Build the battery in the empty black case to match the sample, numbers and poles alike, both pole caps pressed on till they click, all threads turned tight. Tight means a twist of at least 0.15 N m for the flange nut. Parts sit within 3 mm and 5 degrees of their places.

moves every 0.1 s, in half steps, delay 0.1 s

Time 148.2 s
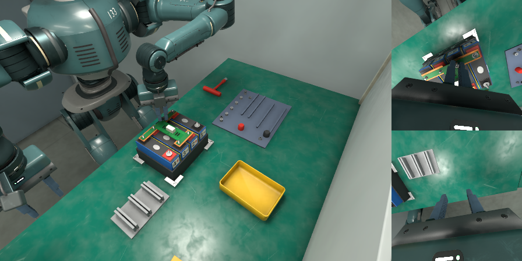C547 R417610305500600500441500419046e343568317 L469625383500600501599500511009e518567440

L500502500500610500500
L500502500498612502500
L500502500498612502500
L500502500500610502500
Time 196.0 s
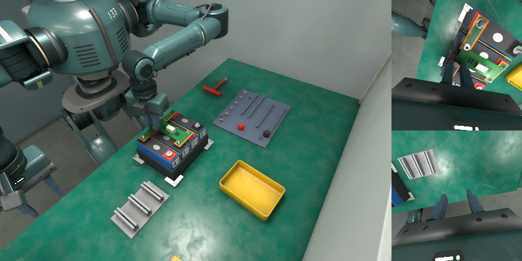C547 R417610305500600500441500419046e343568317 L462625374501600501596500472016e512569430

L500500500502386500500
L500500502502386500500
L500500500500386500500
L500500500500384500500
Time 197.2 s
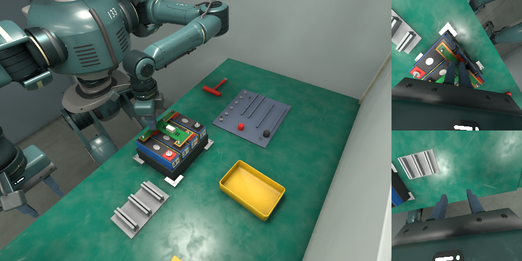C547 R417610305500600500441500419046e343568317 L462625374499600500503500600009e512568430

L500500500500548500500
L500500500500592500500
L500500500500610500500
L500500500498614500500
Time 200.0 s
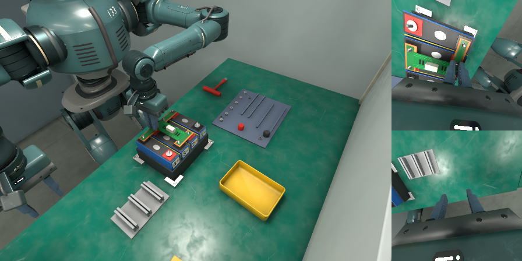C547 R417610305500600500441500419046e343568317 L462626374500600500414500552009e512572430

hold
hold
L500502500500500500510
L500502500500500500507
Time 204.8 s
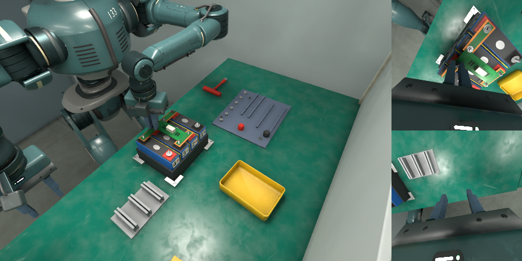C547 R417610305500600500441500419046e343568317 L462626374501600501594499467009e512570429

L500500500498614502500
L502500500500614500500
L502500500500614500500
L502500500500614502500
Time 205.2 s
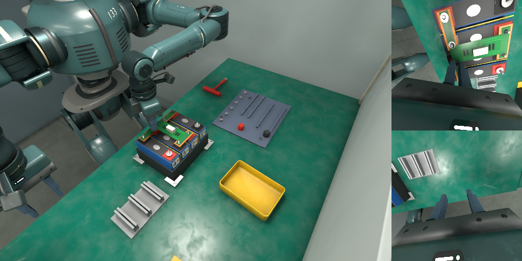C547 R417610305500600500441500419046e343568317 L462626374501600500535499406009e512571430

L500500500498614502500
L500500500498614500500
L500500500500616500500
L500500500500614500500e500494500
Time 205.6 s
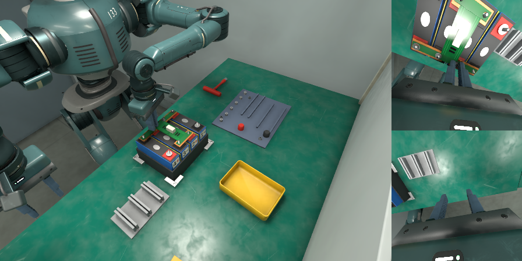C547 R417610305500600500441500419046e343568317 L462626374500600499460499408009e512572430

L500500500498614500500
L500500500498616500500
L500500500500614500500
L500500500500614500500
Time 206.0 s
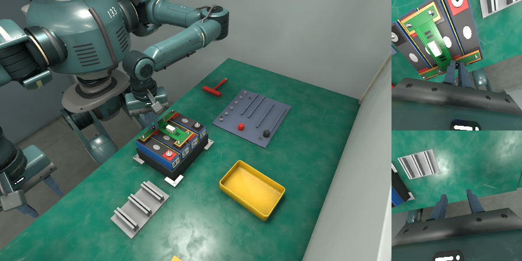C547 R417610305500600500441500419046e343568317 L462626374500600499402500482009e512571430

L500500500498606502500
L500500500500564502500
L500500500500522500500
hold
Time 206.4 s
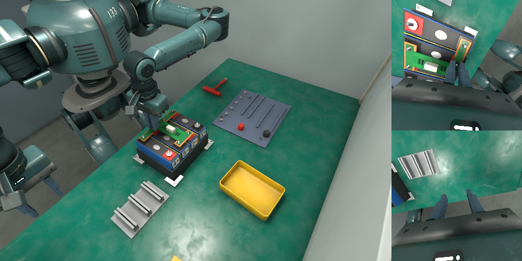C547 R417610305500600500441500419046e343568317 L462626374499600500414499551009e512572430

hold
L500500500500500500510
L500500500500500500507
hold
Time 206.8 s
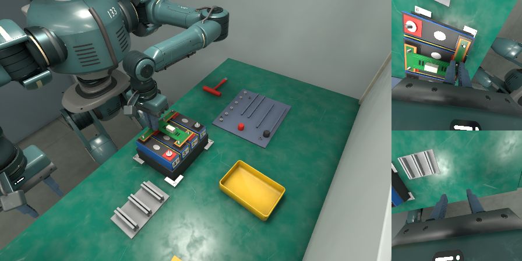C547 R417610305500600500441500419046e343568317 L462626374500600500415500552010e512572430

hold
L500500500500474500500
L500500500500428500500
L500500500500396500500
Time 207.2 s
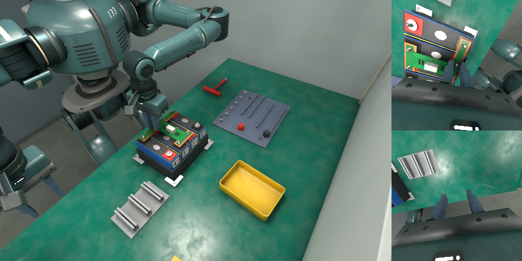C547 R417610305500600500441500419046e343568317 L462626374500600499411500545016e512572430

L500500500502388500500
L500500500502388500500
L500500500500386500500
L500500500500386500500
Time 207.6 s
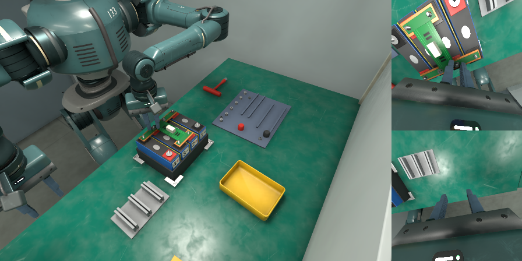C547 R417610305500600500441500419046e343568317 L462626374500600499406500465016e512572430

L500500500502386500500
L500500500502388500500
L500500500500386500500e498490498
L500500500500386500500
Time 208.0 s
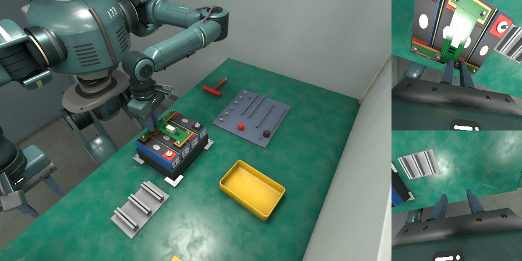C547 R417610305500600500441500419046e343568317 L462626374500600500466500406016e512572430

L500498500500386500500
L500498500502384500500
L500500500502386500500
L500500500502386500500
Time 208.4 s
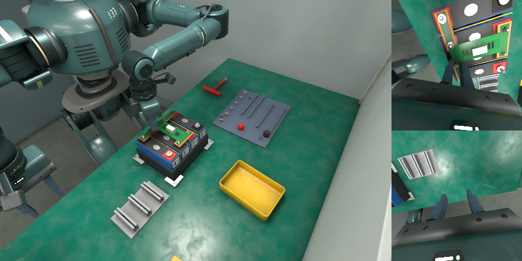C547 R417610305500600500441500419046e343568317 L462626374501600500550500414016e512570430

L500500500500388500500
L500500500500386498500
L500500500502386498500
L500500500502386500500
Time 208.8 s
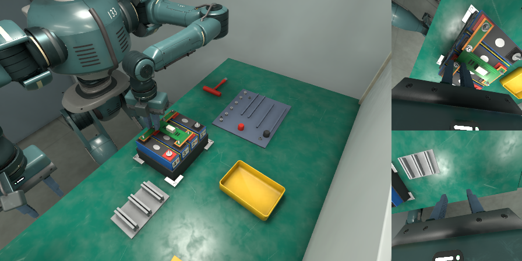C547 R417610305500600500441500419046e343568317 L462626374500600500599500483016e512570430

L500500500500386500500
L500500500500386500500
L500500500502388500500
L500500500502386500500
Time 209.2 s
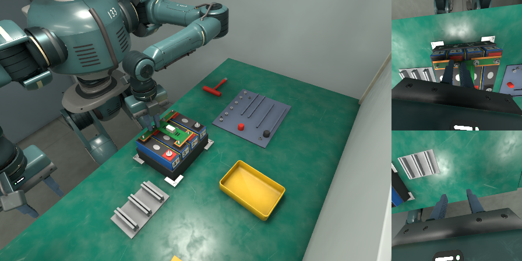C547 R417610305500600500441500419046e343568317 L462626374500600500576500565016e512569430

L500500500502384500500
L500500500500414500500
L500500500500458500500
L500500500500488500484
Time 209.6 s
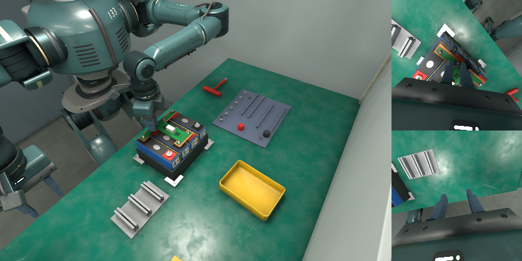C547 R417610305500600500441500419046e343568317 L462626374499600500508500600016e512569430

hold
hold
hold
L500500500500528500500
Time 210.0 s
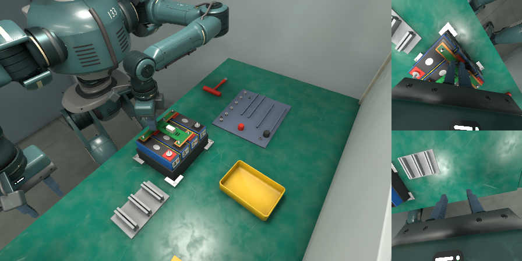C547 R417610305500600500441500419046e343568317 L462626374499600500502500600009e512569430

L500500500500574500500
L500500500500604500500
L500500500498610500500
L500500500498614500500
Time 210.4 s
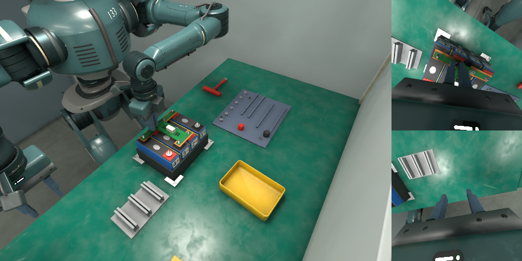C547 R417610305500600500441500419046e343568317 L462626374499600501548500588009e512569430

L500500500498616500500
L500500500498614500500
L500500500498612500500
L500500500500614500500
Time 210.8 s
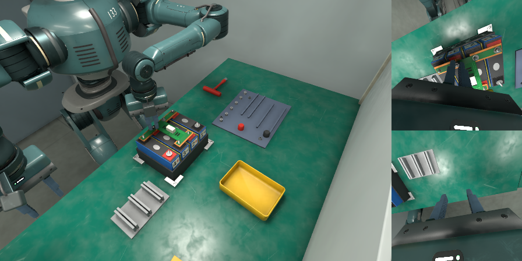C547 R417610305500600500441500419046e343568317 L462626374500600500598500521009e512570430

L500500500500614500500
L500500500498614502500
L502500500498614502500
L502500500498614500500e500498500
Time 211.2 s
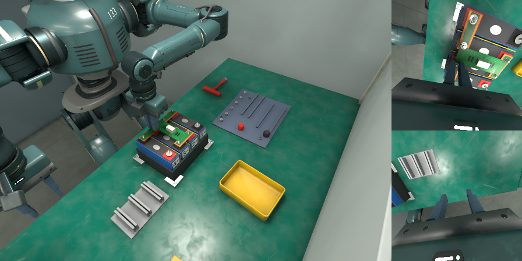C547 R417610305500600500441500419046e343568317 L462626374501600501585499447009e512571430

L502500500500612500500
L502500500500614500500
L500500500498614500500
L500500500498614500500
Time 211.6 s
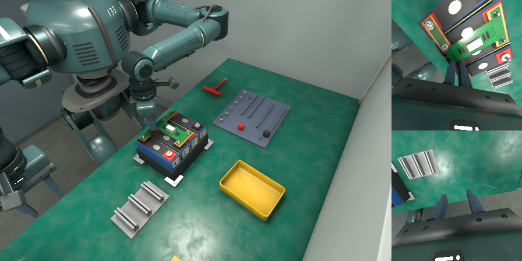C547 R417610305500600500441500419046e343567317 L462626374501600500503500400009e512571430

L500500500500616502500
L500500500500614500500
L500500500498614500500
L500500500500614500500
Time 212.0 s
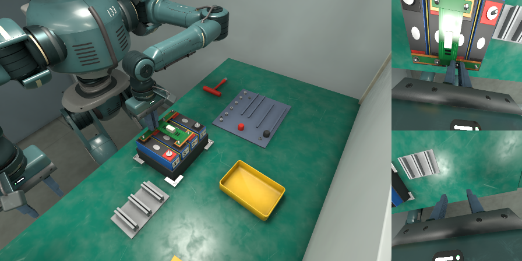C547 R417610305500600500441500419046e343567317 L462626374500600499426500433009e512571430

L500502500500614500500
L500502500500616500500
L500502500498616502500
L500502500500590502500
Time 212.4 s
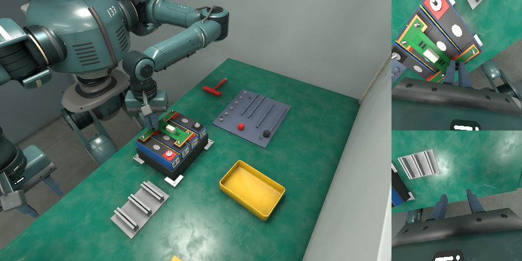C547 R417610305500600500441500419046e343567317 L462626374500600499401500513010e512572430

L500500500500542500500
hold
hold
L500500500500500500510
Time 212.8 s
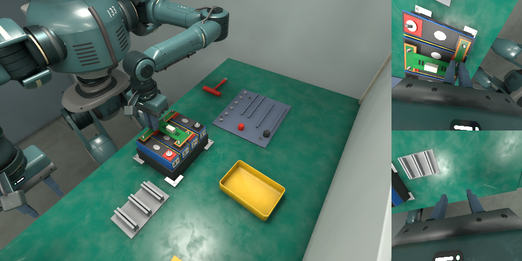C547 R417610305500600500441500419046e343567317 L462626374500600500414500551010e512572430

hold
hold
hold
L502498502
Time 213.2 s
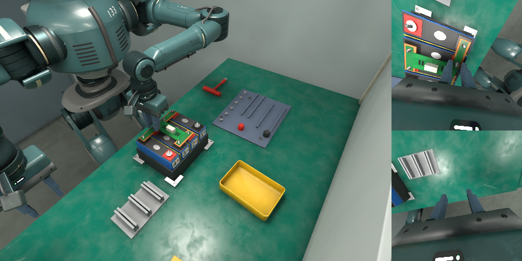C547 R417610305500600500441500419046e343567317 L462626374500600500414500551020e512572430

L511480507
L523466516
L549474534500494500503
L568490546500486500500
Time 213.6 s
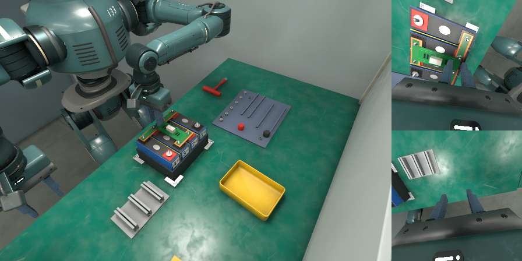C547 R417610305500600500441500419046e343567317 L465621376500600500414500551020e514570433

L558502539500462500500
L538504527500438500500
L530504522502426500500
L530504522502424500500
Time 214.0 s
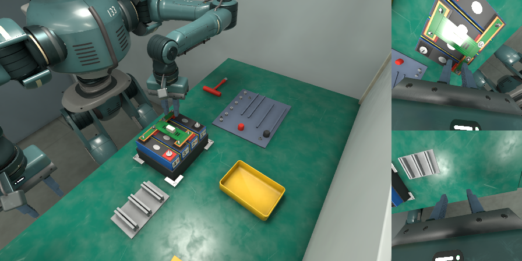C547 R417610305500600500441500419046e343567317 L477621384500600499402500518023e521570445

L532506521502426500500
L532506523502426500500e511492535
L534506525502426500500e511496537
L536506525500426500500e509502537
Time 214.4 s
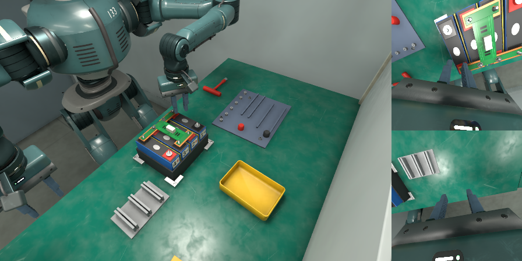C547 R417610305500600500441500419046e343568317 L484623389500600500408500462023e523569453

L538508527500426500500
L540508527502426500500
L540508527502426500500
L543510531502426498500
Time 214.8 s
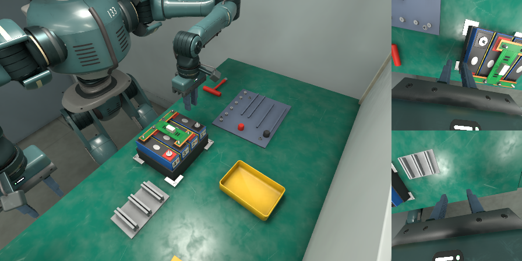C547 R417610305500600500441500419046e343568317 L492624395500600499438500422023e526570462

L545510532500424498500
L547510532500424500500
L547510532500426500500
L547512534502426500500
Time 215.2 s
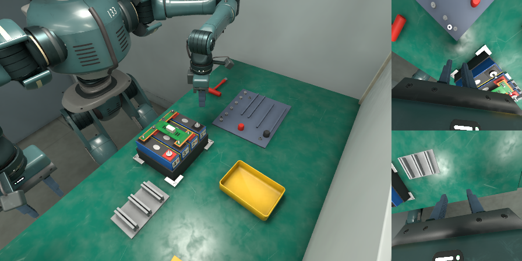C547 R417610305500600500441500419046e343568317 L503626403500600500498500400023e527572473

L547512534502426500500e500500544
L549512534500426500500e498500544
L549510532500426500500e498502544
L547512532502426500500e495502539
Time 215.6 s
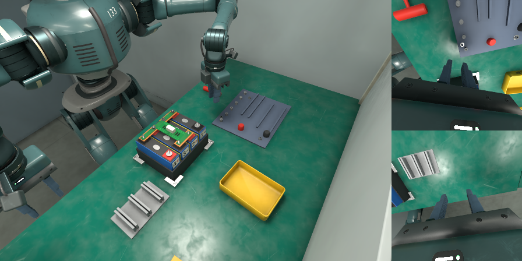C547 R417610305500600500441500419046e343568317 L513629410500600500552500415023e526572483

L545512530502426498500
L543512531500424498500
L543512529500424500500
L540510527500426500500
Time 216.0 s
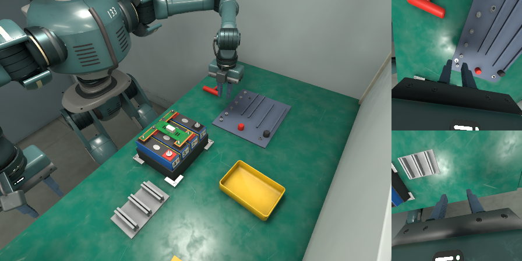C547 R417610305500600500441500419046e343568317 L523632417500600500590500457023e525573492

L538510525500426500500
L536510525500426500500
L534510525502428500500
L532512523502426498500
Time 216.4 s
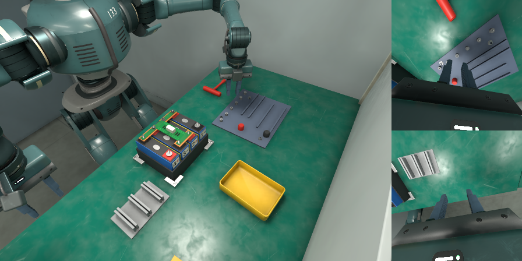C547 R417610305500600500441500419046e343568317 L532634423500600500599500513023e523574497

L532512523500426498500e495494516
L532510521500426500500e495496514
L530508520500426500500
L530512522500432500500
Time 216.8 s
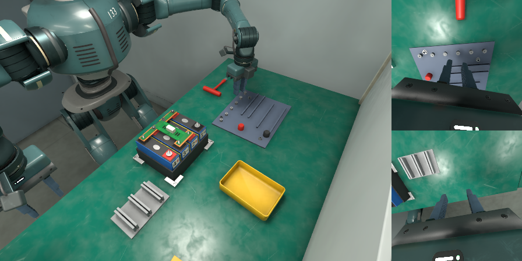C547 R417610305500600500441500419046e343568317 L539636428500600500576500565023e522574501

L549522534500456500500
L564532545502482500500
L556534539
L534530525500500498500
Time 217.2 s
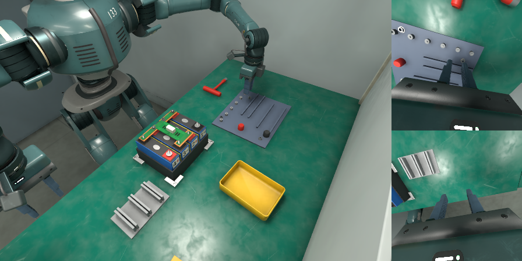C547 R417610305500600500441500419046e343568317 L550642436499600500555500583023e521576504

L517518511
L504506504
hold
hold
L498514498500498500500
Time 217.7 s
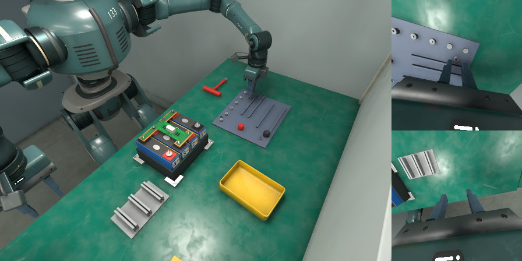C547 R417610305500600500441500419046e343568317 L553645438500600500555500583023e520577505

L496528498500496500500
L496530500
L498526500
L500516500
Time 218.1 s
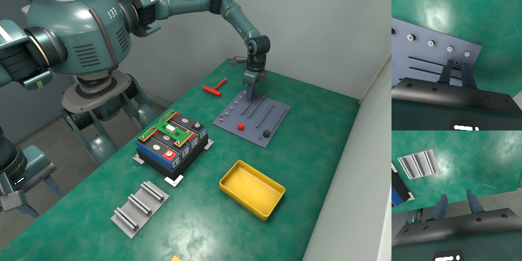C547 R417610305500600500441500419046e343568317 L552650438500600500554500584023e521579505

L500508498
hold
L500500500
L500500502500500500477
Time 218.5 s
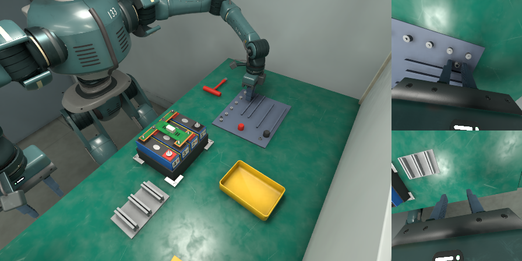C547 R417610305500600500441500419046e343568317 L552652438500600500554500584023e521579504

hold
L500500500
hold
hold
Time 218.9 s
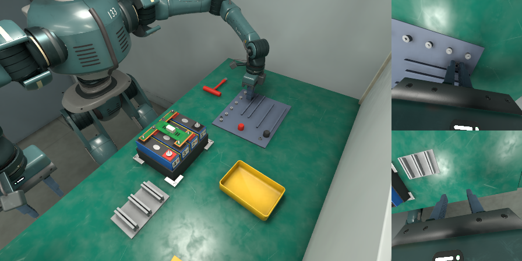C547 R417610305500600500441500419046e343568317 L552652438500600500554500584010e521579504

hold
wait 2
L491478493
L476456480
L451448462e505482490
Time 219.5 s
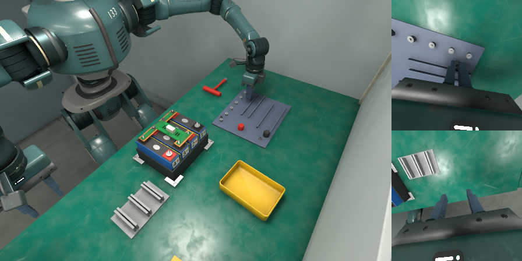C547 R417610305500600500441500419046e343568317 L551649437500600500554500584009e521579504

L425450444500498502500e510480477
L412454435500484502500
L408460433500470502500
L410462431500466502500
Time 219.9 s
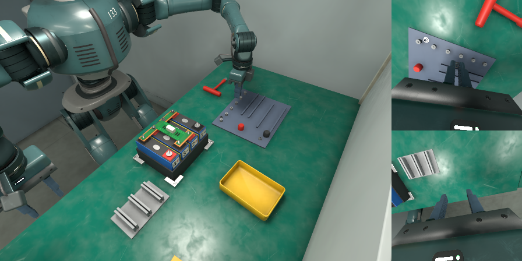C547 R417610305500600500441500419046e343568317 L534638424500600500547500588009e523575500

L408464430500468500500
L406466430500472500500
L406466430500472502500
L408468432500474502500e506484409
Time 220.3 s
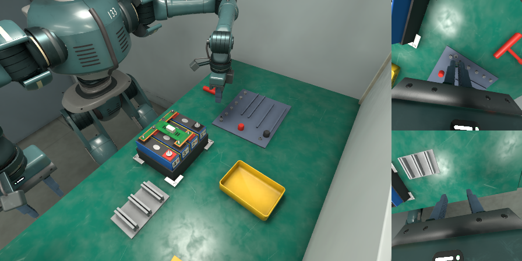C547 R417610305500600500441500419046e343568317 L514630409501600500525500597009e526574486

L406470430500476500500e498482400
L406472430500474500500e492482400
L408472430500474502500
L408470430500472502500
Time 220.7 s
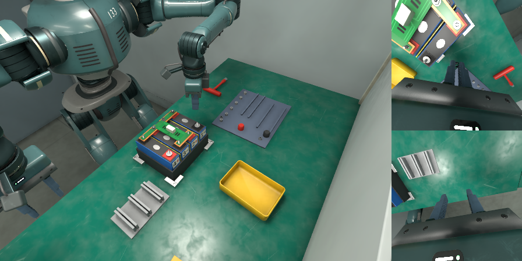C547 R417610305500600500441500419046e343568317 L495624395501600500508500600009e526570464

L406472430500470500500
L406476430500466500500
L408478430500464500500
L410484433500476500500
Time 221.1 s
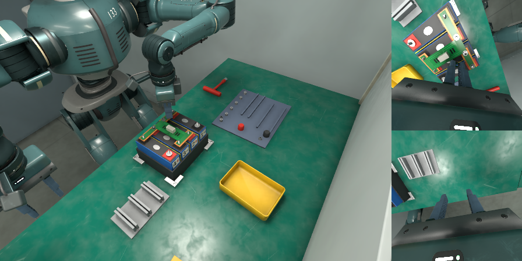C547 R417610305500600500441500419046e343568317 L475618379500600501485500599009e518567440

L419490439498490500500
L440502453
L463514471
L483512487
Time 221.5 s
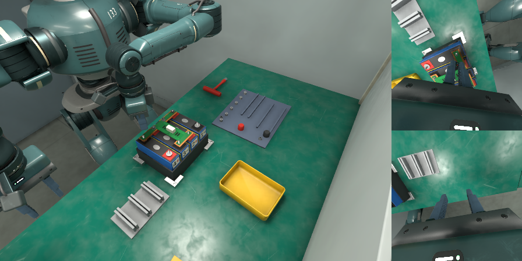C547 R417610305500600500441500419046e343568317 L456617365500600500474500596009e506565423

hold
hold
hold
L500510502
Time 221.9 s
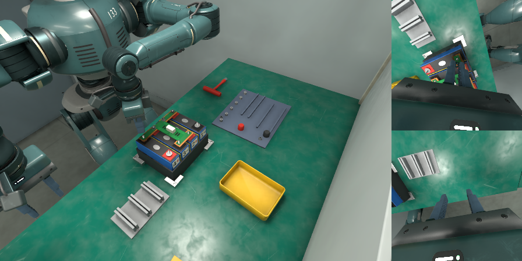C547 R417610305500600500441500419046e343568317 L455618364500600500474500596009e505566421

L500520502
L500524502
L498522502
L498518500
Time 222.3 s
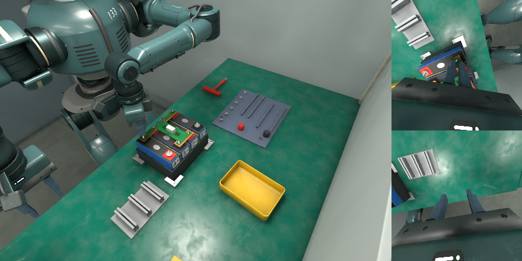C547 R417610305500600500441500419046e343568317 L455622365500600500474500596009e505567421

L500514500500500502500
L500510500
L500510500
hold
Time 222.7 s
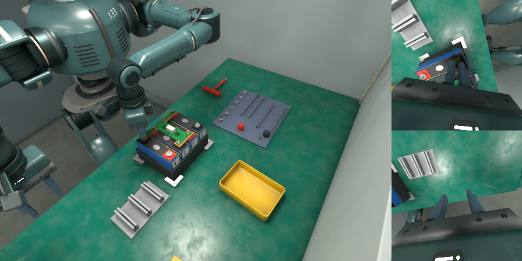C547 R417610305500600500441500419046e343568317 L455625365499600500474500596009e505569421

hold
L502502500500548500500
L502502500500594500500
L502502502498610500500
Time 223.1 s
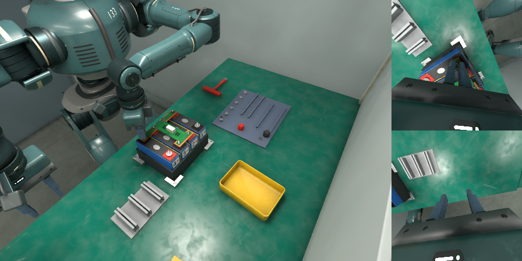C547 R417610305500600500441500419046e343568317 L455625364499600500499500600009e505570421

L502502502498610500500
L502502500500610500500
L502502500500612500500
L502502500498612500500
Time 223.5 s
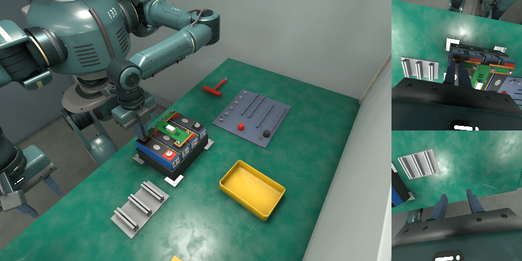C547 R417610305500600500441500419046e343568317 L455625365500600501574500568009e505570421

L502502500498610500500
L502502500500610500500
L502502500500612500500
L502502500498610500500
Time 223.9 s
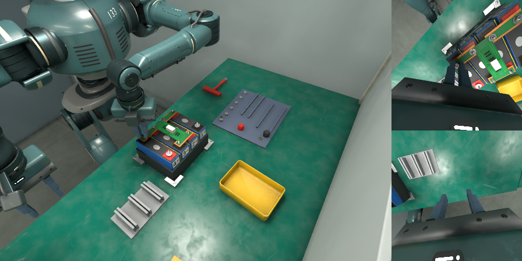C547 R417610305500600500441500419046e343568317 L455625365500600501599500489009e505571421

L502502500498610500500
L502502500500610500500
L502502500500612500500
L502502500498612500500
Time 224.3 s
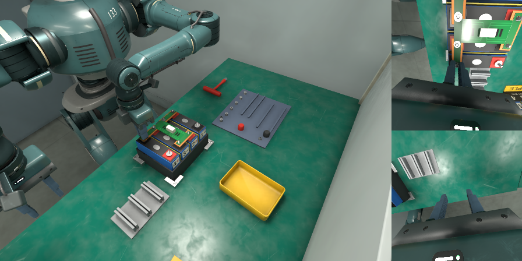C547 R417610305500600500441500419046e343568317 L455625365501600500557500418009e505571421

L502500500498610500500
L502500500500610500500
L502500500500612500500
L500500500500612500500
